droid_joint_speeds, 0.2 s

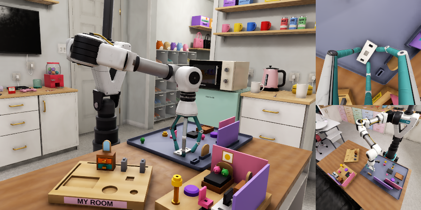R joints 97 31 -104 98 88 -77 67, 626 -93 16, 0 0 -100, 100 1 0, 56, tips 0 -33 199, 30 17 199, -30 18 199. Torso joints 267. Base. Camera 1124 -841 374, -64 74 -20, 75 66 3

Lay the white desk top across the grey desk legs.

[0.00, 0.00, 0.00, 0.00, 0.00, 0.00, 0.00, 0.70, 0.000, -0.007, -0.002, -0.001, -0.001, -0.002, -0.003, 0.003, -0.003, 0.000, 0.000, 0.000, 0.00]
